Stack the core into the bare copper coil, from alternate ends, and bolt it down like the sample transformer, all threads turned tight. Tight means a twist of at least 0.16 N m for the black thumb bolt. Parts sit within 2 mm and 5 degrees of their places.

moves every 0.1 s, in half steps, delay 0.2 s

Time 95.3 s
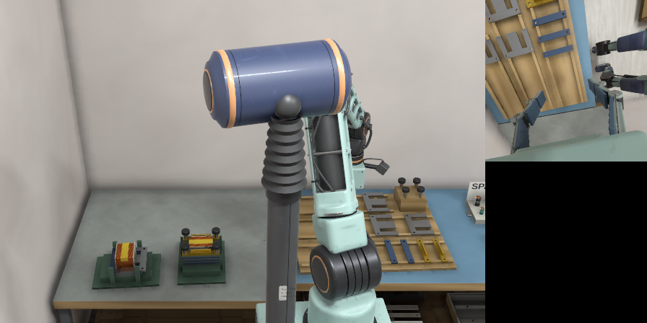C531 R571759605500600500506500400102e540635547

R560574505
R529566502
R510546502
R499522502
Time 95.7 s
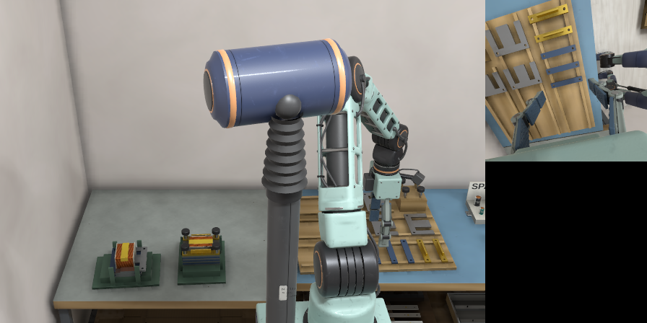C531 R589772607500600499506499400102e548643559

hold
R498500499
hold
R500502500
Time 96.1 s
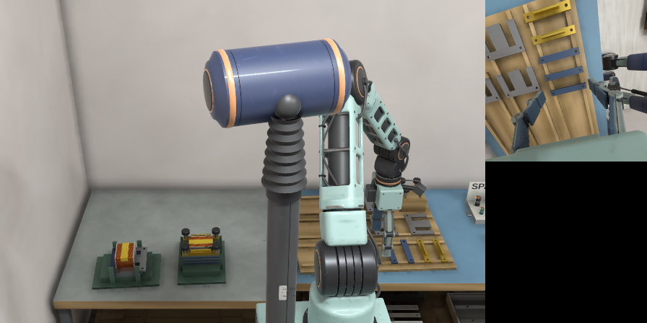C531 R589776607500600500506500400102e548644560

R499510497500502500500
R497518497
R497524497
R498528499
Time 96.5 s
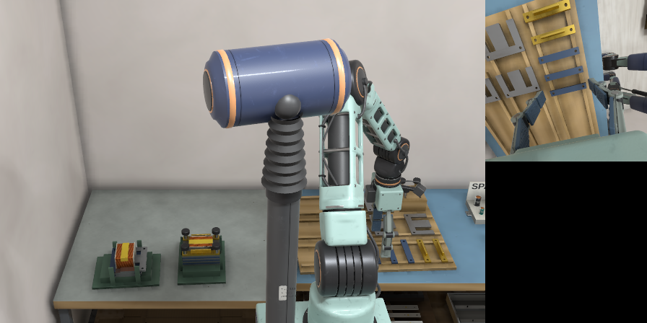C531 R589778607500600500505500400102e549645561

R500524500
R500518500
R500510500
R500504500
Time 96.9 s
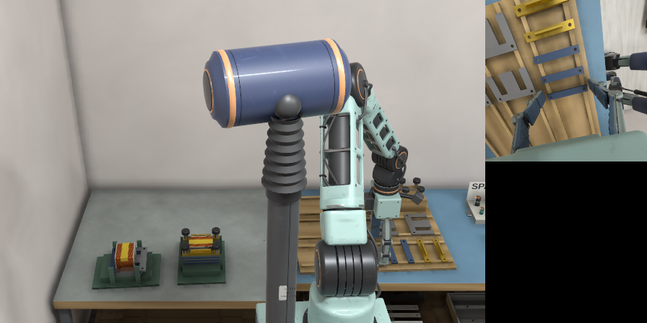C531 R589783607500600500505500400102e550647564

hold
R500500500500500500484
hold
hold
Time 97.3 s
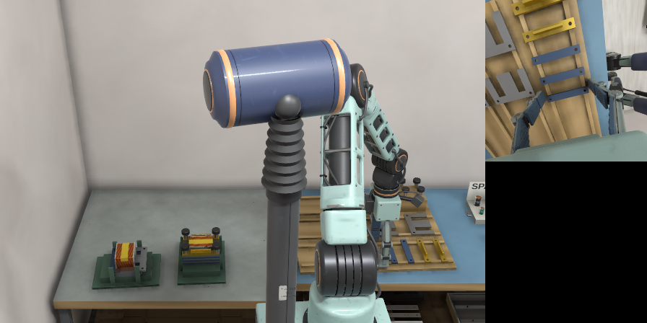C531 R589784607500600500505500400102e550648564

hold
hold
hold
R500482500
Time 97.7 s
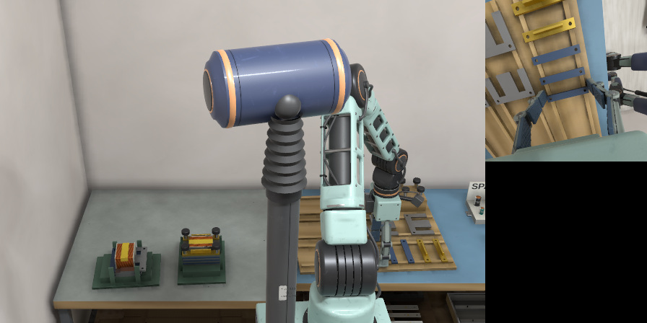C531 R589784607500600500505500400096e550648564

R498458499
R489430500
R475412499
R442410495
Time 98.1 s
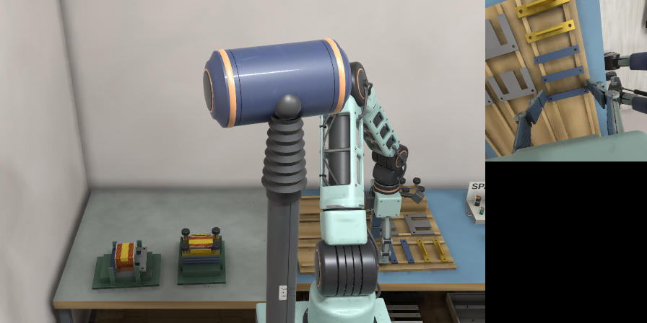C531 R589778606500600500505500400095e548643559

R412426491
R387456488
R376482488499498502500
R373496487e452490463
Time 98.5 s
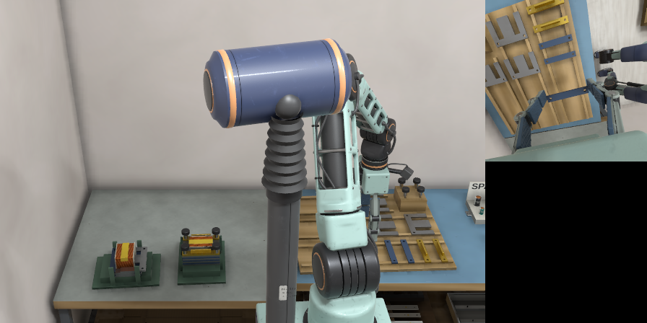C531 R574760605501600501505501400095e538634545

R373500487e452494469
R372500489e459496472
R372500489500498500500
R370500488
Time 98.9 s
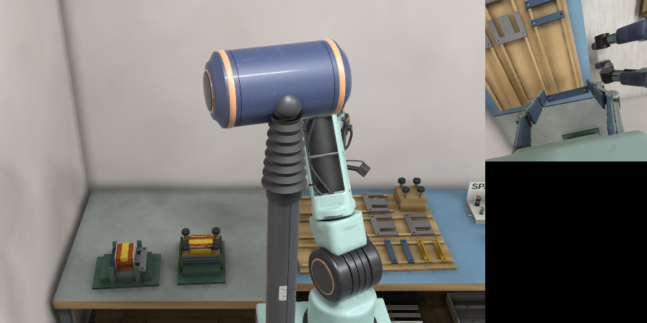C531 R545759602500600500506500400095e528632537

R370500488
R373500487
R373500487
R371500486499498502500
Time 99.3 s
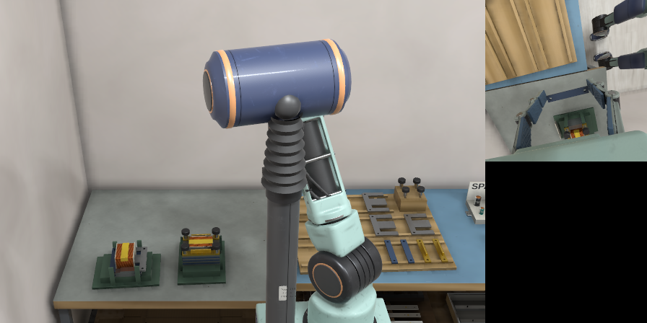C531 R517759600501600500506500400095e519633532

R372500489
R372500489
R370500488
R373500487
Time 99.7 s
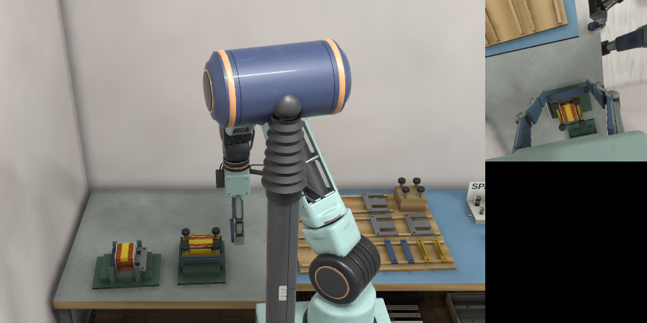C531 R488759597501600500507500400095e507637530

R373500487501498503500
R372502489
R375506487
R389522488
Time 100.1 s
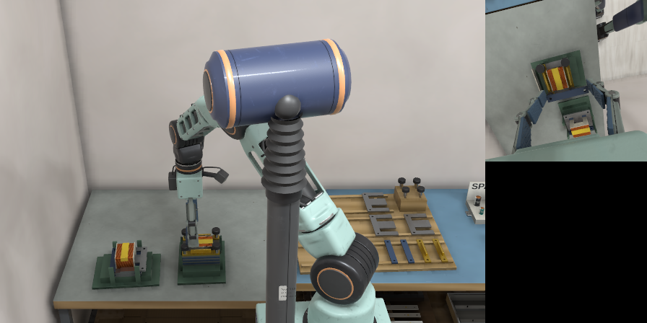C531 R460759595501600500508500400095e495645529

R412536491500498500500
R448540496
R477536500501500503500
R494520500
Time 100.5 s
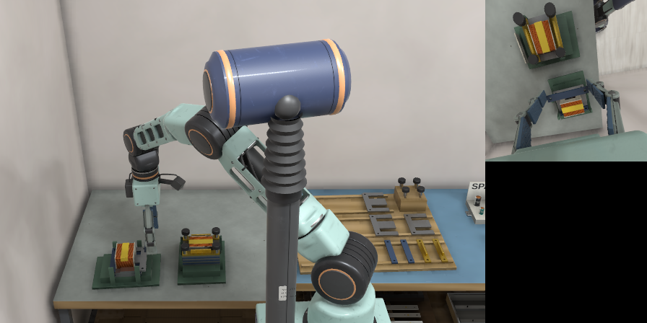C531 R438764592502600500509500400095e484656531

R502506501
hold
hold
hold
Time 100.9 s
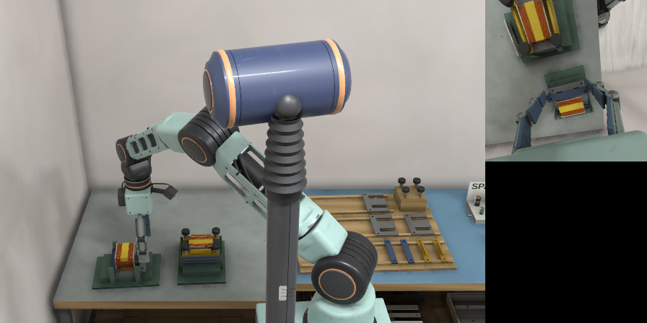C531 R436768592500600500508500400095e484657531

hold
R500510500
R499522502
R499528502
R500526500
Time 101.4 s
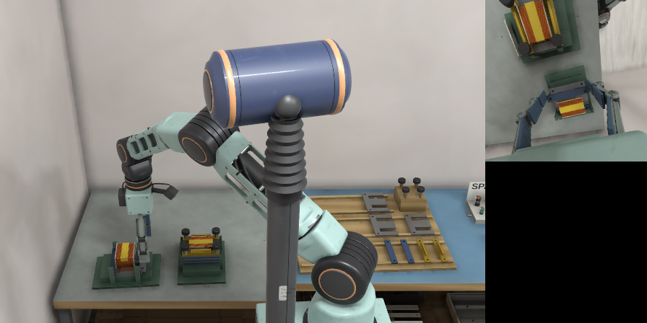C531 R436770592500600500508500400095e483658532

R501522498
R500520500
R500512500
R500504500500500500510
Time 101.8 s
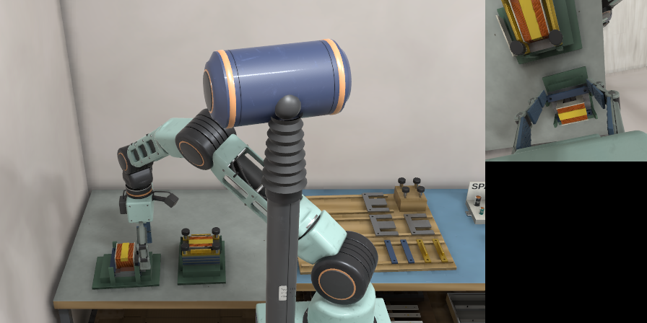C531 R436775593501600500508500400095e481660533

R500500500500500500507
hold
hold
hold
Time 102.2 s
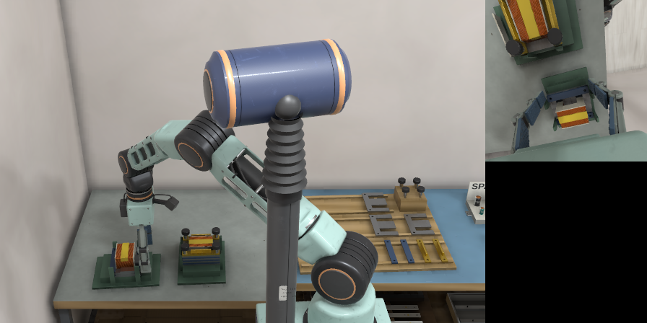C531 R436777593501600500508500400103e481661533

hold
R506502500
R515502501
R516502502
R513504500
R509504499
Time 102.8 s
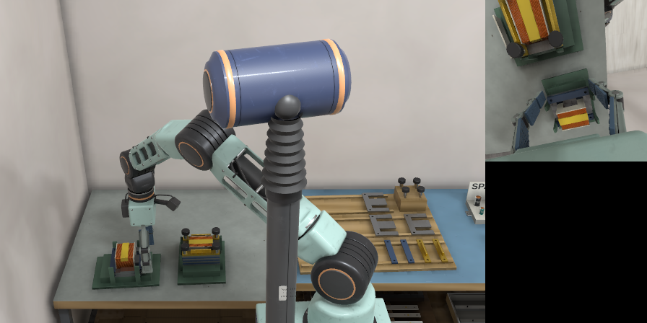C531 R438777593500600500508500400103e482660533

hold
hold
R500500500500500500460
R500500500500500500460
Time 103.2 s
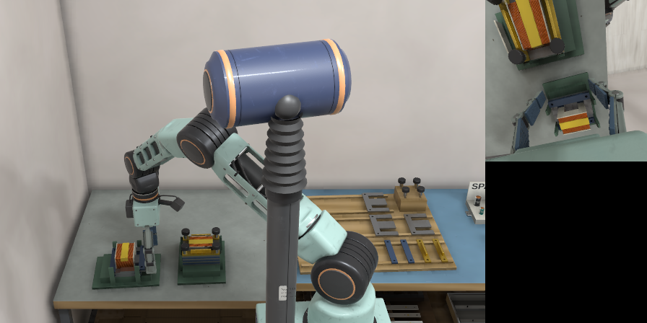C531 R440777593500600500508500400103e483659533

R500500500500500500460
R500500500500500500469
hold
hold
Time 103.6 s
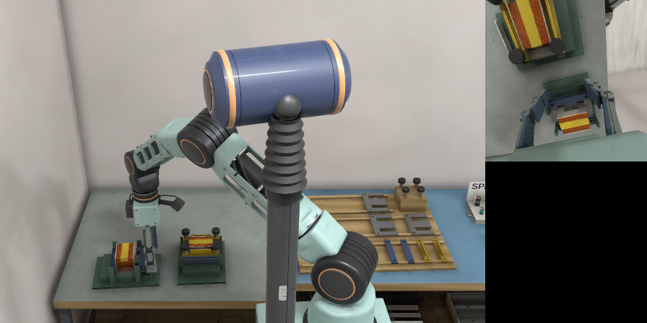C531 R440777593500600500508500400072e483659533

R497500501
R489500500
R482500497
R482500497
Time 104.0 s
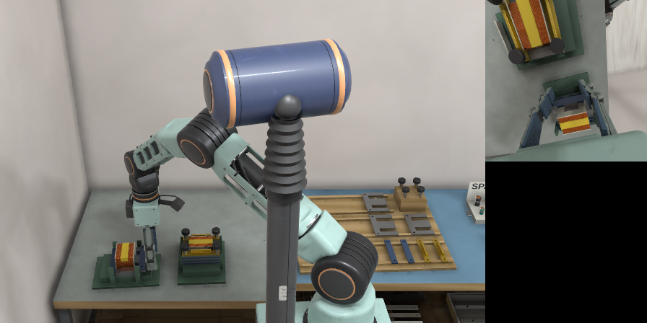C531 R439777593500600500508500400061e482660533

R486500497
R492500499
hold
hold
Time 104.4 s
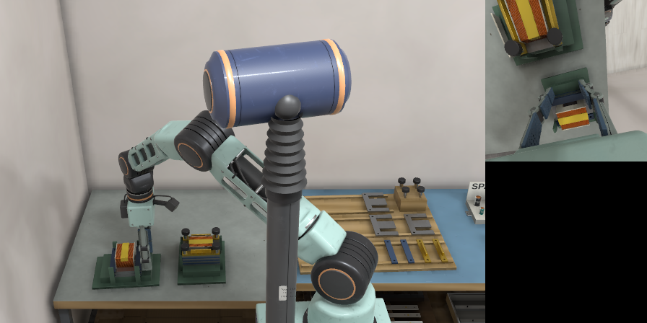C531 R436777593501600500508500400061e481661533

R502482501
R507462503499498502500
R521438508499492502500
R539426515500482500504
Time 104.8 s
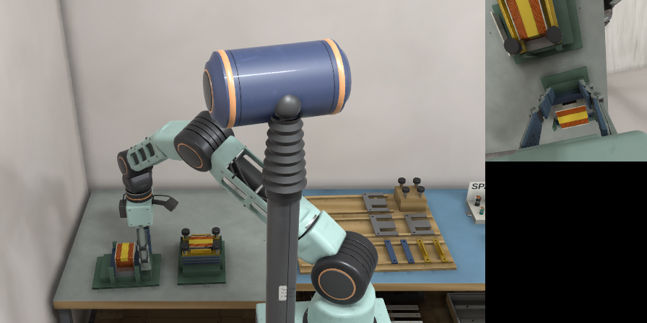C531 R436775593500600500509500400061e483659533

R568434530500464500500e546452502
R593456543500450500507e553458518
R604478552500440500500
R608492553499436497503
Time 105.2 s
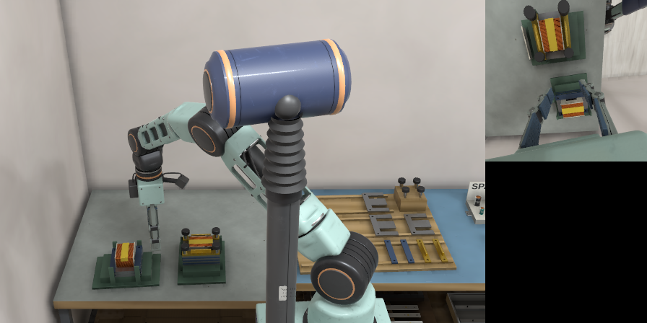C531 R447761597499600501529501404067e493648533

R608500553499436497500
R606502552500434500503
R609500551500434500500
R608498553500436500503
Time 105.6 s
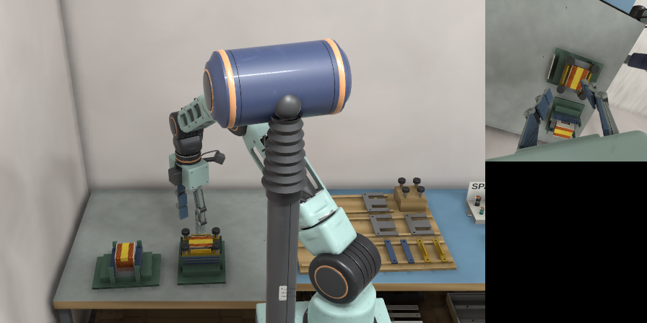C531 R471759609500600500570500428073e506644542

R608500553500434500500
R606502552500434500504
R607500551501436498500
R608500553501436498503
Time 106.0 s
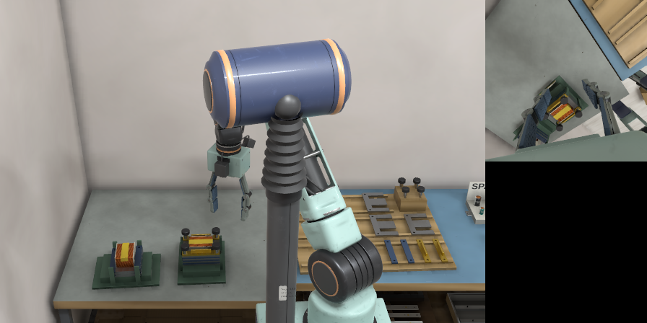C531 R495759620499600500596501471079e519642550

R606500552500436500500
R606502552500434500503
R606500552500434500500
R608500553500436500503
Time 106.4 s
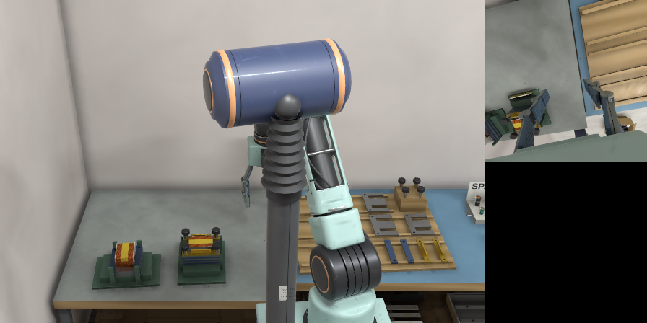C531 R520759632499600500598501520086e532644559

R608502553502436501500
R608502553502434501504
R606500552503434499500
R608500553503434499503
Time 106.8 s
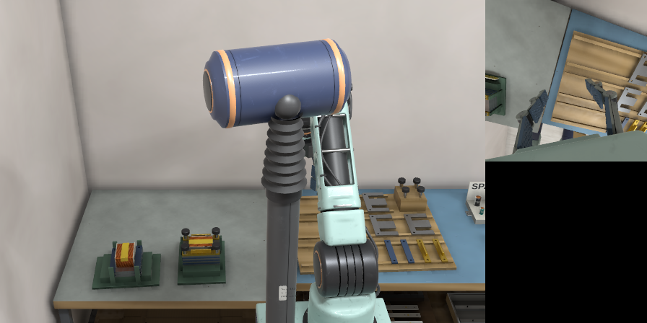C531 R543759643499600500577501564092e547650567

R606500552500436500500
R606504552500436500503
R604518552502436501500
R595534548503442499500
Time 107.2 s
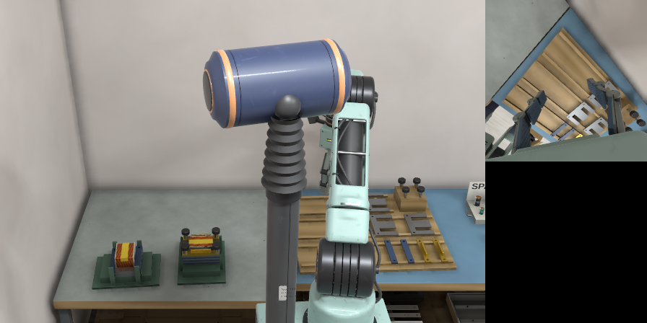C531 R568759655500600499537501593100e561661574

R572556535503456499500
R543572522503472499500
R519564511503486499500
R507544505
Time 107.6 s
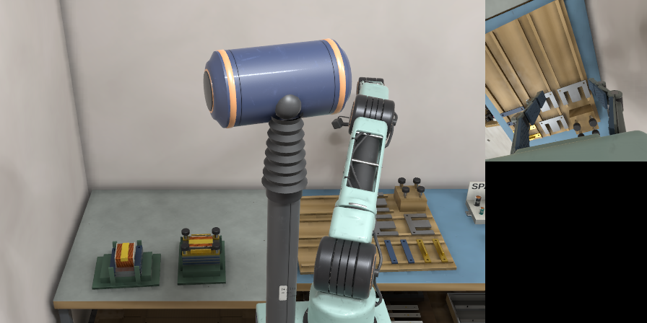C531 R586768663499600499499501600101e571678581

R501520503
R500506500
hold
hold
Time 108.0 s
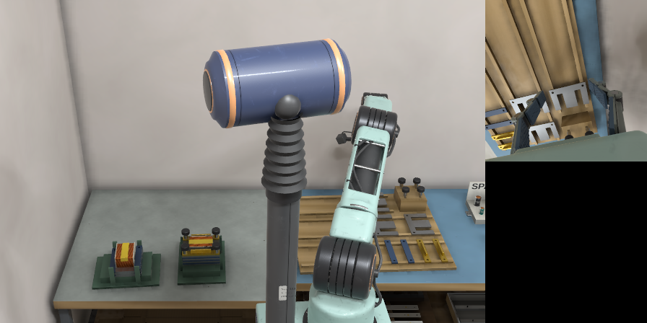C531 R588776664500600500495500600101e572681582

R502514501
R504528501
R504532501
R500528500
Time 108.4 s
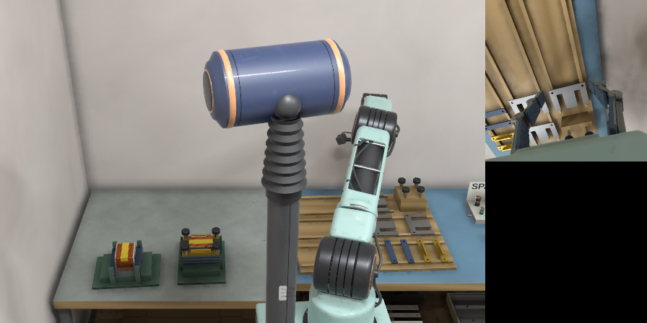C531 R588778664500600500495500600101e572683583

R500518500
hold
R500500500
R500500500500500500485
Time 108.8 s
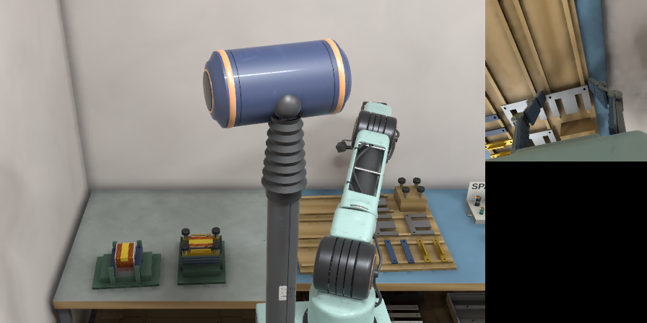C531 R588783665500600500495500600101e572685583

hold
hold
hold
hold
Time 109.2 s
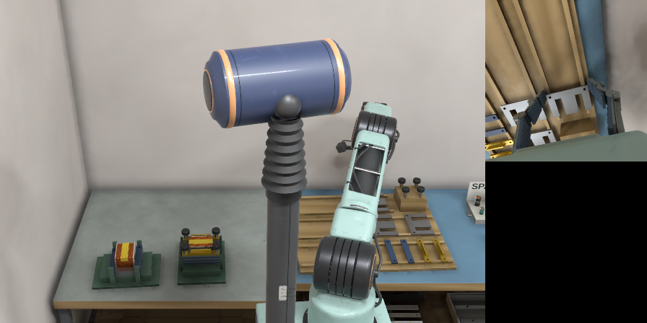C531 R589783665500600500495500600096e572685583

hold
R498482499
R498460499
R493432497
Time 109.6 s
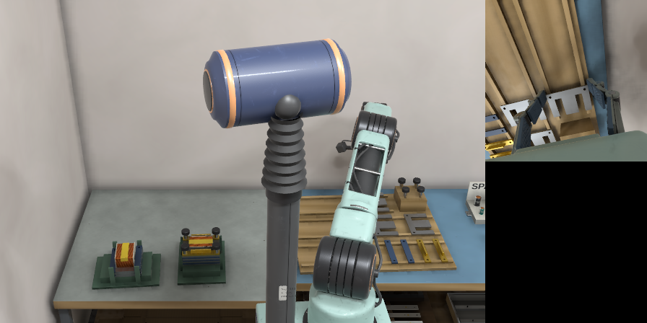C531 R588783665500600500495500600096e572684583

R479414492
R449410481e467426475
R420422468
R400452459
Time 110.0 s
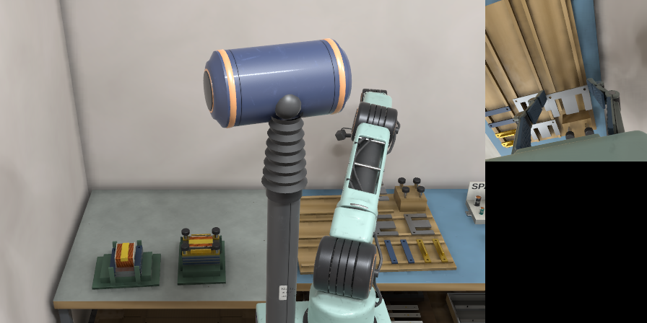C531 R585768663500600501495499600096e568672579

R389478454
R383494452
R383496452
R384498450497498501500
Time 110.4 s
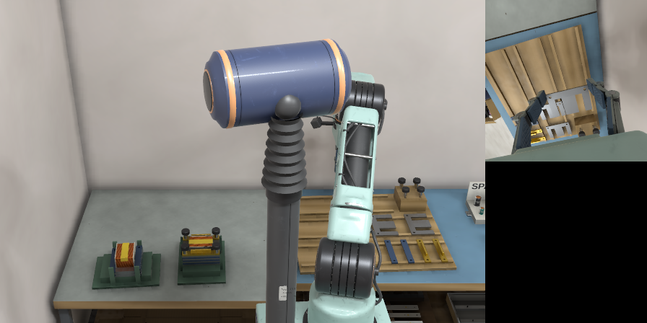C531 R562759654500600501495499600096e557656571

R384498450
R385500453
R385500453500500500500
R385498453500498500500
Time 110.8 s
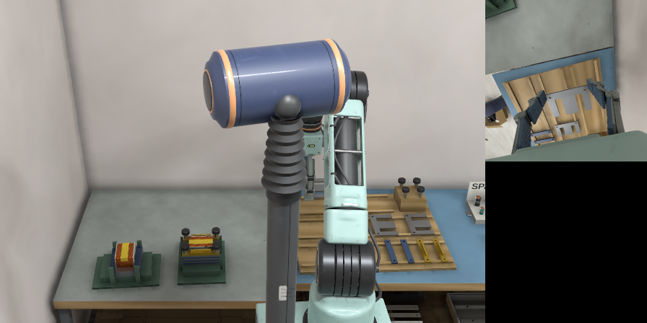C531 R536759644500600500494500600096e546649566

R385498453
R385498453
R385500453
R385498455
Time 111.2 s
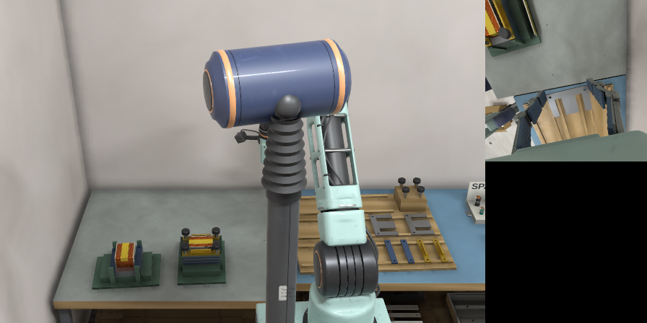C531 R511759634500600500494500600096e535646561

R385498453
R385498453500498500500
R385500453
R383500452
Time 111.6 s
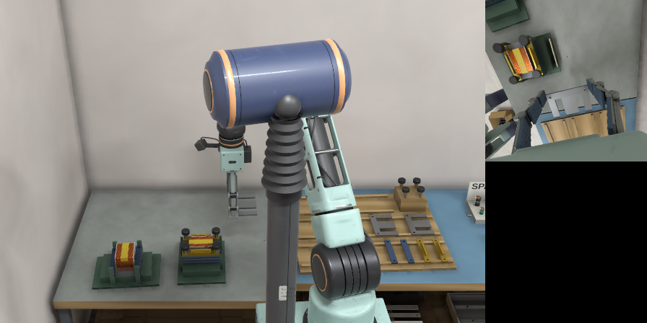C531 R485759623500600500494500600096e524647558

R383500452
R385498453
R385500453
R385500455
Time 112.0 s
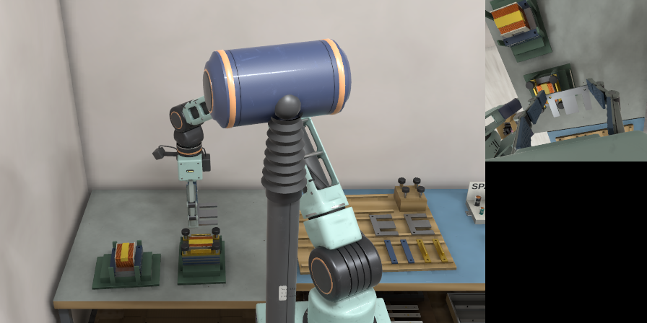C531 R459759613500600500493500600096e511651556

R385500453500498500500
R385498453
R383500452
R385502453
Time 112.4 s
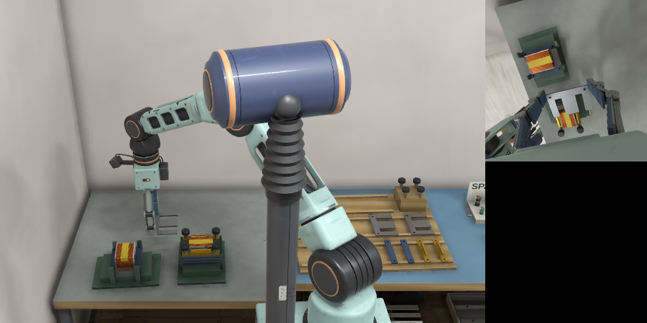C531 R434759603501600500492500600096e497660553

R389506454501498503500
R402520459
R422536469
R452540484
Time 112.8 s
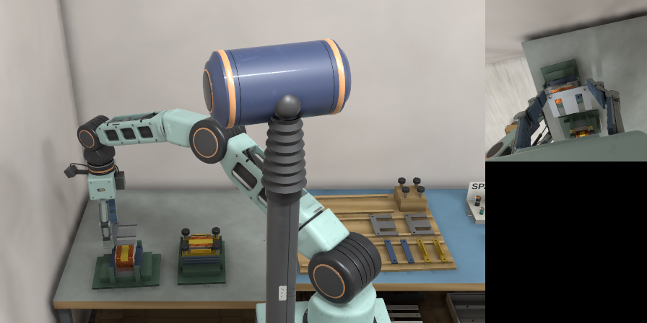C531 R409760593500600500492500600096e481676549

R481534495
R496518500
R500504500
hold
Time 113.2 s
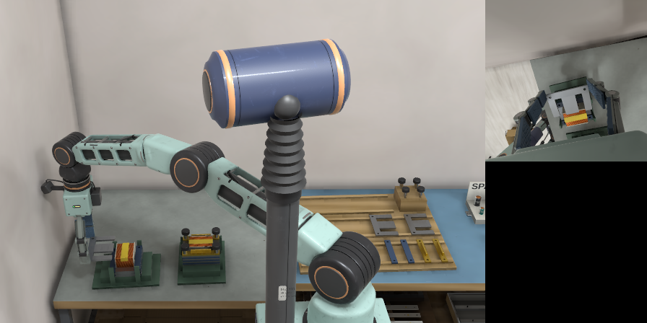C531 R400768590500600500492500600096e476685548

R500498500501500498500
hold
hold
R501512503
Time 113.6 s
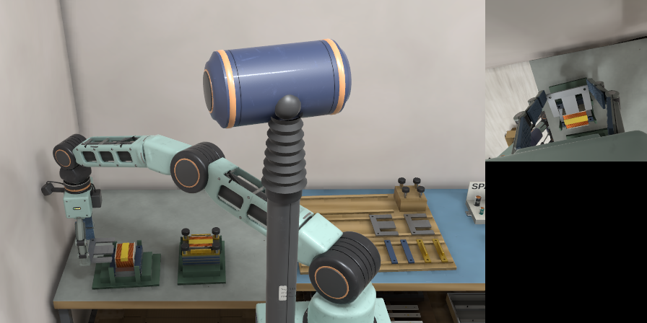C531 R400768590500600500492500600096e476686548

R503528503
R505536504
R507532503
R513520500
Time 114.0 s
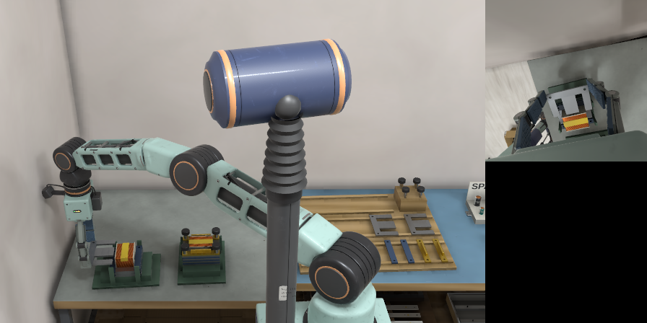C531 R400773590500600500492500600096e476687548

R518506503
R529498502
R535498503
R531498503
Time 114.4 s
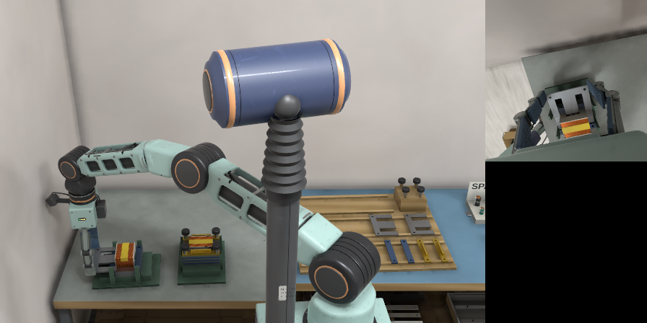C531 R403776590500600501492499600096e478683549

R523498502
R513500500
R506500500500500500510
R502500501500500500506
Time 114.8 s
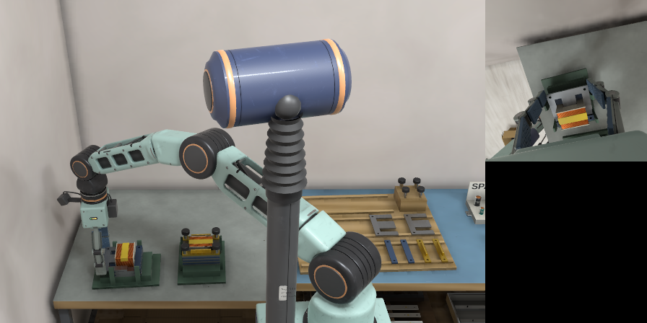C531 R409776591500600501492499600096e482677550

hold
hold
hold
hold
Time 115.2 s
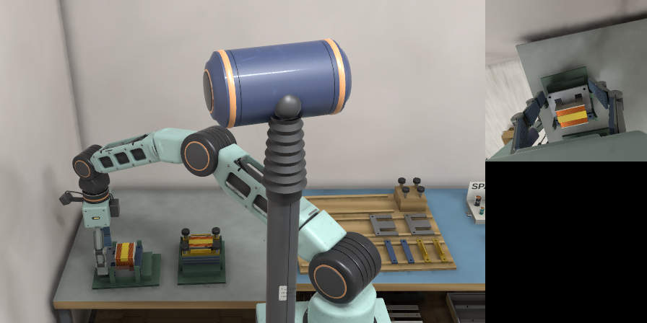C531 R410776591500600501492499600102e482677550

R500482500
R502462501
R516436502
R539426504
R574438506e555416491
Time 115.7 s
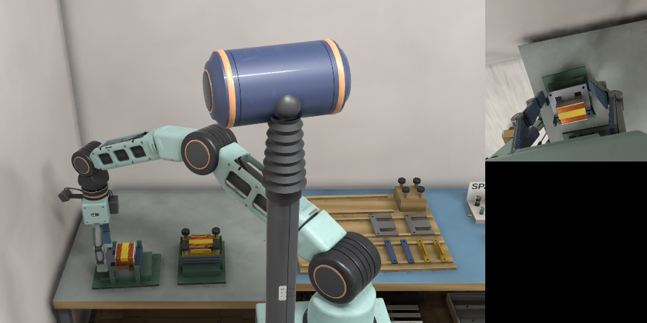C531 R410771591500600501491499600102e484672550

R603462509e567414491
R619482512498502499500e574422496
R624494512
R624500512
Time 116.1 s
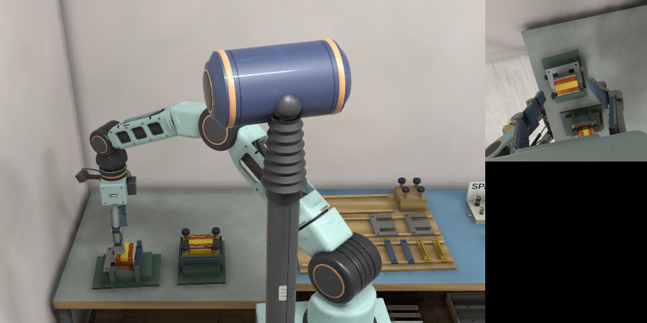C531 R428759593499600501492499600102e498653548

R624500510
R624498510
R622498511
R621500513499502497500
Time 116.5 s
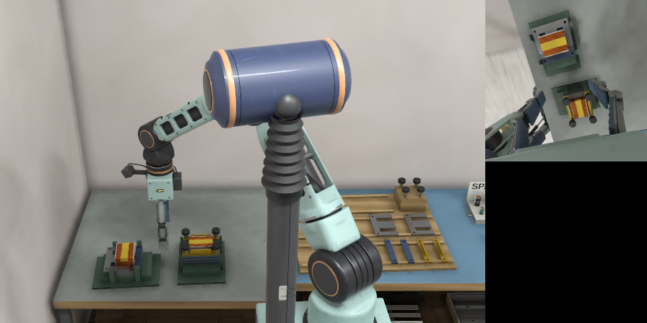C531 R456759595499600501492499600102e515641546

R624500512
R624500512
R624500512
R622500511
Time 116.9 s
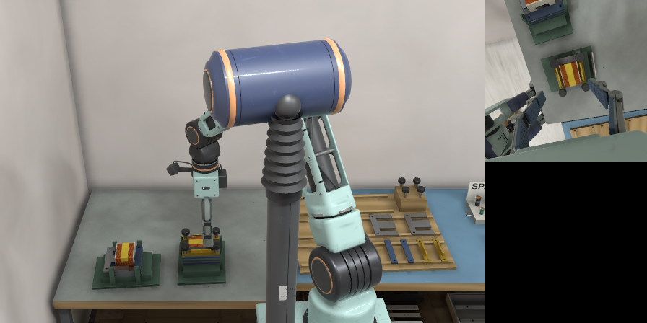C531 R483759597500600500493499600102e528635543

R622500511500502500500
R624500512
R624500512
R621500513
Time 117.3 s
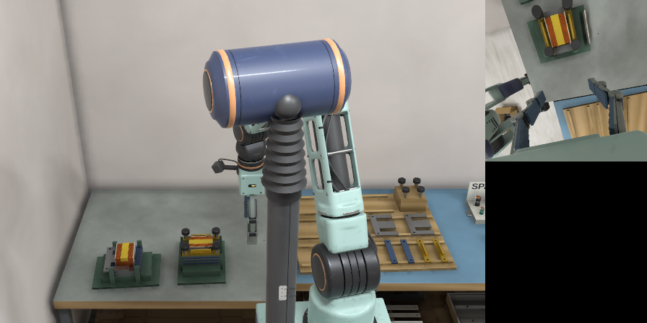C531 R510759600499600501494499600102e540631539

R624500512
R624500512
R622500511499502497500
R624500512
